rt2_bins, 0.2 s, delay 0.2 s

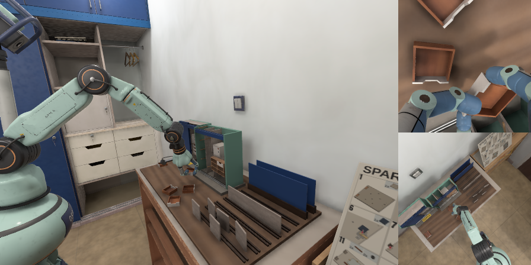R 608 -77 86, 26 22 -94, 71 61 35, 38, tips 0 10 128, 31 16 147, -31 17 147. Base. Camera 258 -852 476, 48 85 -21, 86 -51 -8

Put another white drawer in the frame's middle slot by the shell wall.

0 132 107 137 128 127 81 214 128 128 128 128 128 128 128 128 128 128 128 128
